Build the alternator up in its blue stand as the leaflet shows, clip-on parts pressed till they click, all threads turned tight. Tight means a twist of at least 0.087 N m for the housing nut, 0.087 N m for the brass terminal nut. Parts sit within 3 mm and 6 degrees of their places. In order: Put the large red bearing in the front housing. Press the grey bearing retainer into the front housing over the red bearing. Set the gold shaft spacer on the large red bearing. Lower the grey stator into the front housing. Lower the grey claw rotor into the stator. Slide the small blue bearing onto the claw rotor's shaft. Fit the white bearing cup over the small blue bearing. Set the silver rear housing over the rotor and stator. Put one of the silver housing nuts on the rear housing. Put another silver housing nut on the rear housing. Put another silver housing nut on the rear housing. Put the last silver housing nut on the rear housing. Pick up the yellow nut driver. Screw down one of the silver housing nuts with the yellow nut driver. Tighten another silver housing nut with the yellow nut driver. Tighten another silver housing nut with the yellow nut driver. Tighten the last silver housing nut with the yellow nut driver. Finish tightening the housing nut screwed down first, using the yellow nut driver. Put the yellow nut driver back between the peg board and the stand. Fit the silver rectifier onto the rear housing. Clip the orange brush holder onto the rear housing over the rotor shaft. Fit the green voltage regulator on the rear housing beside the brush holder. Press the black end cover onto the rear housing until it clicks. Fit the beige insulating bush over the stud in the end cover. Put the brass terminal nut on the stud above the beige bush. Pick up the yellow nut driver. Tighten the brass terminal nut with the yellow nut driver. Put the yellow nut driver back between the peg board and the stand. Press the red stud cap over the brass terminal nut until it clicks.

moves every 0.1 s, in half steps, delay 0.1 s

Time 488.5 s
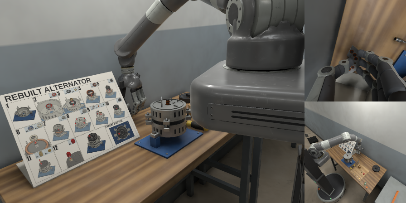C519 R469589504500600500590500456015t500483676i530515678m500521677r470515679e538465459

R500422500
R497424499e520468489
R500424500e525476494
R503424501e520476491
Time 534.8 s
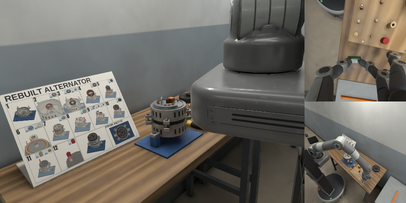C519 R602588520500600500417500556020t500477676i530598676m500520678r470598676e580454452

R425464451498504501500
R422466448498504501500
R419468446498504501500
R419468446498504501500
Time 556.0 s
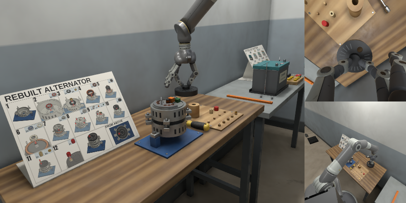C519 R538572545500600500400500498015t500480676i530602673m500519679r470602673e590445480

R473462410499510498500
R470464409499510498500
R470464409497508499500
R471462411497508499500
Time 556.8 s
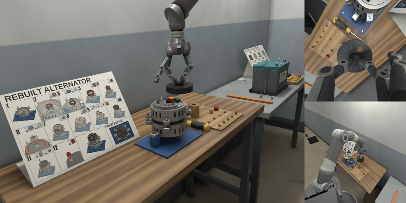C519 R525555504499600501401499512015t500480676i530601674m500519679r470601674e590428454

R470462409497510499500
R471464411500508500500
R471464411500508500500
R471462411499508498500
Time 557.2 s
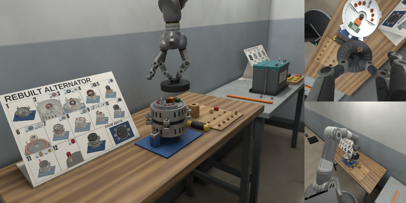C519 R519548486500600500402499518015t500480676i530601674m500519679r470601674e592424445

R471464411499508498500
R472470414498508501500
R477476421498508501500
R480490437500506500500
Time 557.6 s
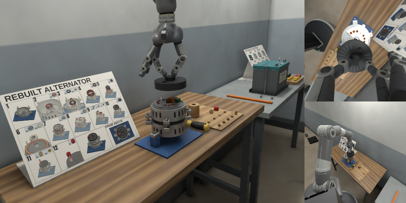C519 R513540466500600500403500524015t500480676i530601674m500519679r470601674e593421435

R485504454500504500500
R491516473
R497520490
R499516496
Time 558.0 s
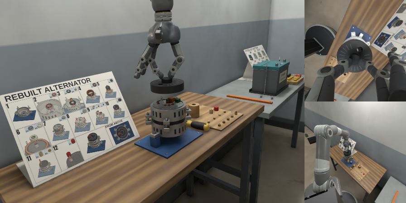C519 R510541455500600500404500528015t500480676i530601674m500519679r470601674e591422430

R499508498
hold
hold
hold
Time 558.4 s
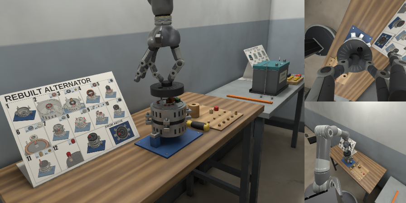C519 R510543455500600500404500528015t500480676i530601674m500519679r470601674e591423430

hold
R500500500
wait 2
R500504500
R500510500
R500522500
R501532502
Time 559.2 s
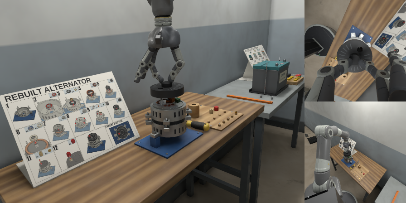C519 R509544455500600500404500528015t500480676i530601674m500519679r470601674e590424431

R503536501
R502536499
R502528499500502500500
R500520500
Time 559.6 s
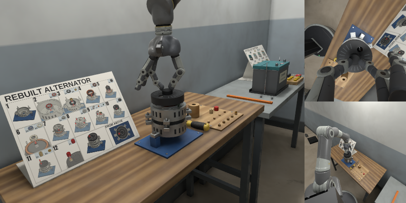C519 R510552455500600500404500528015t500480676i530601674m500519679r470601674e587426431

R501512502
R501508502
hold
hold
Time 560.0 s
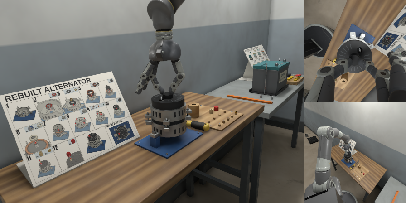C519 R510554455500600500404500529015t500480676i530601674m500519679r470601674e586427431

R499508498
R499510498
R499516498
R499522498
R499524498
R499524498
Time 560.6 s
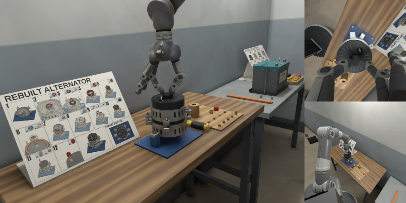C519 R510555455500600500404500529016t500480676i530601674m500519679r470601674e586428431

R501524497
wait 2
R501520497
R501516497
R501508497
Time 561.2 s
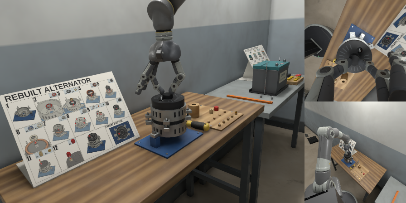C519 R510555455500600500404500529016t500480676i530601674m500518678r470601674e586428431

R501502497
R501498497
R501494497
hold
hold
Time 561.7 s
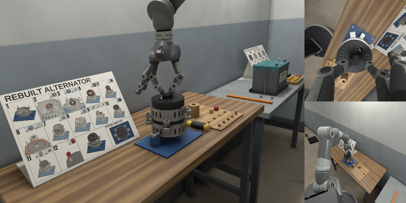C519 R510555455500600500404500529015t500480676i530601674m500519679r470601674e586427431

hold
R499498498t500509497i500501499m500484494r500501499
Rt500504498i500511493m500492496r500511493
Rt500498499i500519487m500500498r500519487
Rt500496500i500520486m500503499r500520486
Rt500496500i500515489r500515489
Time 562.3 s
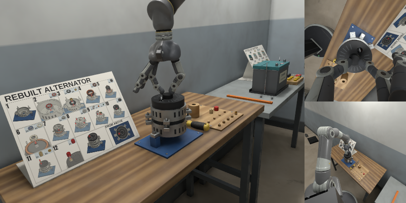C519 R510554455500600500404500529016t500479675i530616664m500519677r470616664e586427431

Ri500508493r500508493
hold
R500496500i500502498r500502498
R500492500i500503497r500503497
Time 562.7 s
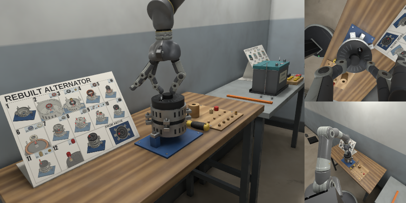C519 R510554455500600500404500529022t500476676i530621661m500521678r470621661e586427431

R500490500i500503497r500503497
R500492500i500505496r500505496
R500494500
Ri500505496r500505496
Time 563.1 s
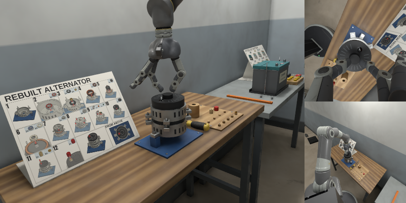C519 R510552455500600500404500529022t500476676i530621660m500522678r470621660e587426431

hold
hold
Rt500497501m500503501
Rt500480506m500520505
Rt500461507m500544506
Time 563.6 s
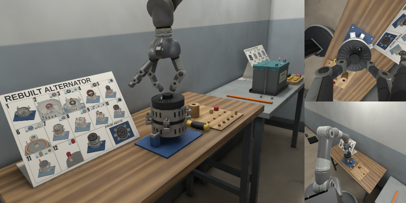C519 R510552455500600500404500529023t500476676i530625657m500522678r470625657e587426431

Rt500443501m500559500
Rt500448496m500551495
Rt500466494
Rt500481494
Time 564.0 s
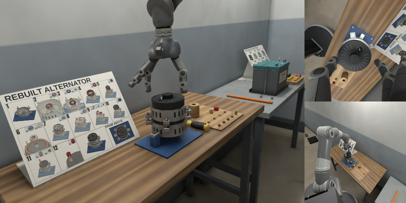C519 R510552455500600500404500529140t500420681i530625657m500584681r470625657e587426431

hold
hold
Rt500505499m500492500
R500498500t500510499m500488500
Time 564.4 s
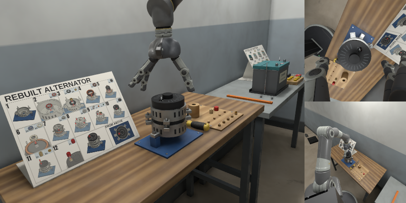C519 R510552455500600500404500529152t500409676i530625657m500590678r470625657e587426431

Rt500511499m500489499
Rt500509499m500490499
Rt500508500m500489500
Rt500507500m500488500
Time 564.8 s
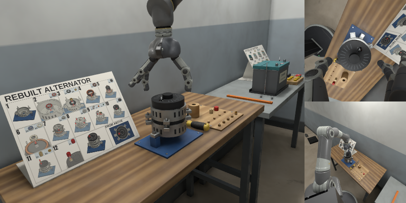C519 R510552455500600500404500529133t500421676i530625657m500577678r470625657e587426431

Rt500507500m500488500
Rt500507500m500488500
Rt500507500m500488500
Rt500507500m500488500
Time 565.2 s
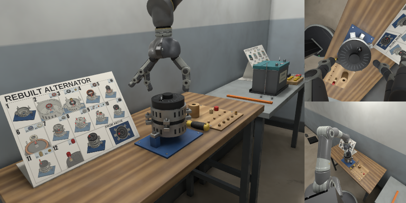C519 R510552455500600500404500529108t500429676i530625657m500561678r470625657e587426431

Rt500508500m500488500
Rt500509500m500488495
Rt500510500m500488490
Rt500510499m500487483
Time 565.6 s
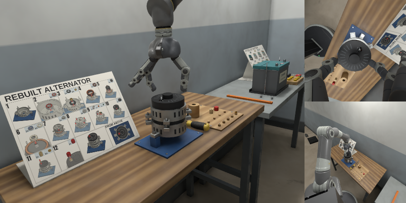C519 R510552455500600500404500529088t500436676i530625657m500548677r470625657e587426431

Rt500510500m500489487
Rt500509500m500489492
Rt500511493m500490497
Rt500512489m500489499
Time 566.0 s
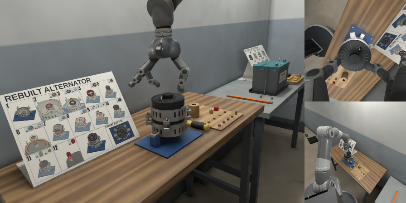C519 R510552455500600500404500529062t500447676i530625657m500532661r470625657e587426431

Rt500512485m500494500
Rt500513487m500495500
Rt500510491
Rt500507496
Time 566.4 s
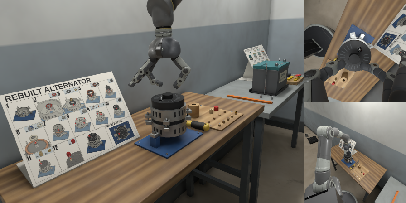C519 R510552455500600500404500529036t500463662i530625657m500523660r470625657e587426431

Rt500505499
Rt500505501
Rt500507501
hold
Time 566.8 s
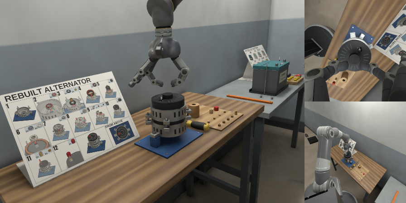C519 R510552455500600500404500529027t500471658i530625657m500521660r470625657e587426431

Rt500501500m500499500
Rt500502499i500498502m500494498r500498502
R503500501t500502500i500499500m500499500r500499500
R503500503t500503498i500499501m500496498r500499501
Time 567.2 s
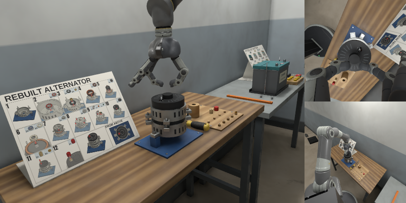C519 R510552455500600500404500529021t500475658i530625657m500520660r470625657e587426431

R507500508500504500500t500502500i500501499m500503501r500501499
R512502511500506500500t500501500i500504496r500504496
R516506516500508500500i500503498r500503497
R519510519500510500500i500502498
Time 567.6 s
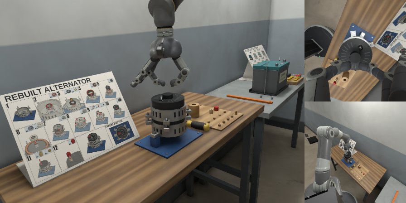C519 R511552457500600500405500531019t500477657i530623658m500519660r470623659e588426431

R523512524500510500500r500503497
R526514527500512500500i500501499
R531516532500516500500
R535518535500518500500
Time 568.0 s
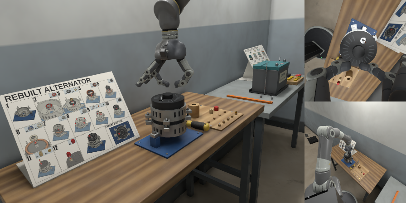C519 R517556463500600500409500540020t500477658i530625657m500520660r470622659e589425434

R537520536500518500500
R535520537500518500500
R535520535500518500500
R537522536500518500500
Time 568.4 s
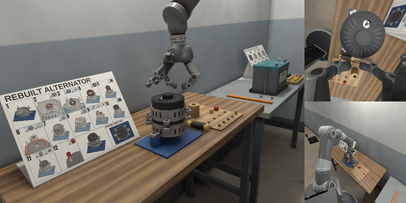C519 R524559470500600500414500552020t500477658i530625657m500520660r470622659e590424436

R535520537500518500500
R535520537500518500500
R535520537500518500500
R537522536500516500500
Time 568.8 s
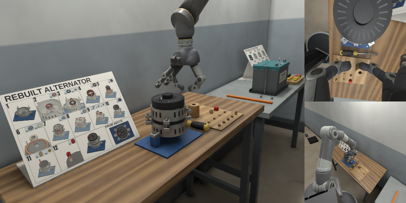C519 R532564478500600500423500563020t500477658i530625657m500520660r470622659e590425440

R537522536500518500500
R537520536502518499500
R535520537502518499500
R535522537500518500500
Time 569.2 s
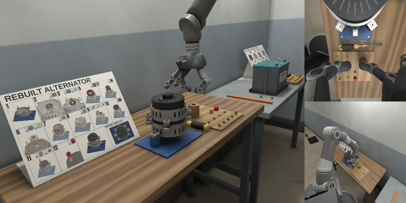C519 R540569487500600500432500573020t500477658i530625657m500520660r470622659e590426444

R537522536500518500500
R535520537500518500500
R535520537500518500500
R537520536500518500500
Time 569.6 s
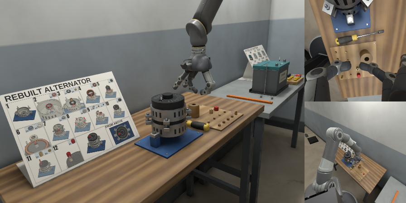C519 R548574495500600500443500582020t500477658i530625657m500520660r470622659e589427449

R537520536500518500500
R535520537500518500500
R535522535500516500500
R532522534500516500500
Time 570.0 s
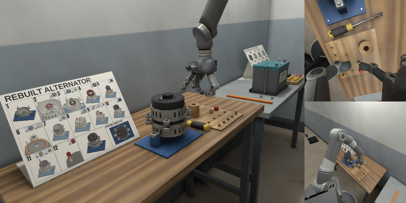C519 R557579504500600500457500590020t500477658i530625657m500520660r470622659e589431457

R529524531502514499500
R525526525502512499500
R521526520501510502500
R516524518501508502500
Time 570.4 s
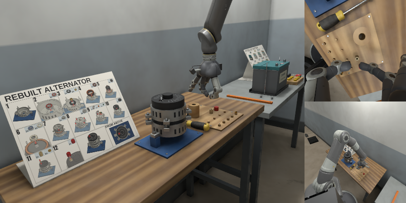C519 R563585511500600500467500594020t500477658i530625657m500520660r470622659e589434463

R513524513500506500500
R507522508500504500500
R506518504500502500500
R504516501
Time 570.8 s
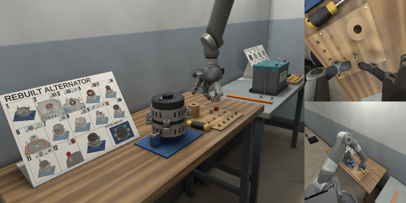C519 R565590513500600500470500596020t500477658i530625657m500521660r470622659e588437466

R500512500
R498510501
R500506500
hold
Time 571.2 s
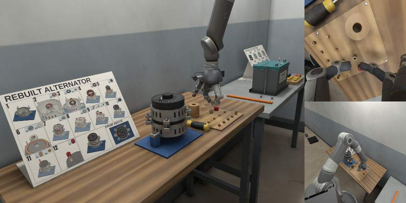C519 R565593514500600500471500596020t500477658i530625657m500520660r470622659e587439468

hold
hold
R500502500
hold
hold
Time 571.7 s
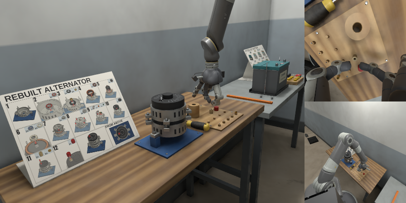C519 R566593514500600500471500596020t500477658i530625657m500520660r470622659e587439468

hold
R500504500
R499510498
R499520498
R500524500
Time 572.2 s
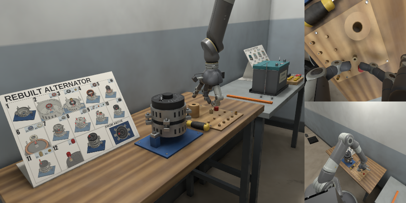C519 R566594513500600500471500596020t500477658i530625657m500520660r470622659e587440468

R498524501
R499520498
R500514500
hold
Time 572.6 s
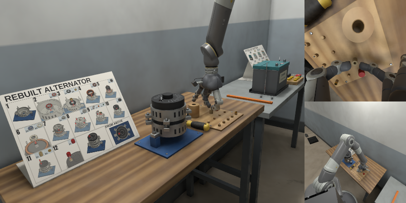C519 R565600513500600500471500596020t500477658i530625657m500520660r470622659e585444471

R502502499
hold
hold
R500500500
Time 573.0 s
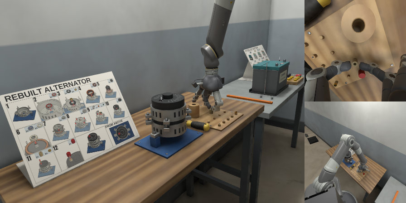C519 R565600513500600500471500596020t500477658i530625657m500520660r470622659e585444471

Rt500504500m500496500r500502498
Rt500505500m500495500
Rm500495500
Rt500504500m500495500r500503497
Rt500503500m500495500
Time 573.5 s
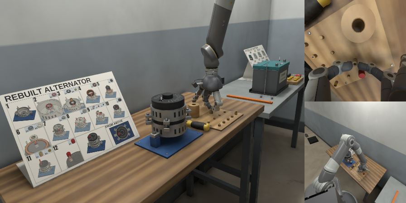C519 R565600513500600500471500596010t500482658i530625657m500515660r470621660e585444471

Rt500498500m500499500
Rt500500499i500498502m500497498r500503498
Rt500502498i500493506m500495497r500499501
Rm500495497r500494505
Rt500504498i500492506m500494497r500492506
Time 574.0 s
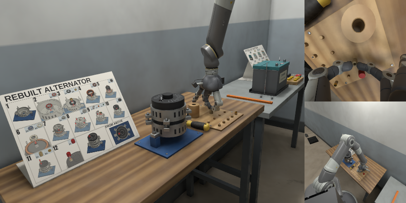C519 R565600513500600500471500596010t500481658i530623659m500514660r470622659e585444471

Ri500492506r500491507
Ri500492506r500492506
Ri500492505r500492505
Ri500492505r500494504
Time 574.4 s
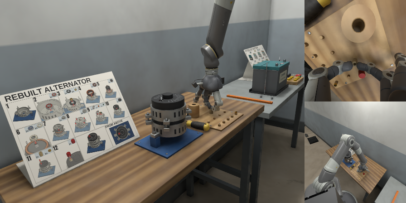C519 R565600513500600500471500596009t500481658i530612667m500514660r470612668e585444471

R500496500i500492505r500497502
R500492500i500492505r500496502
R500480500i500492505r500497502
R500468500
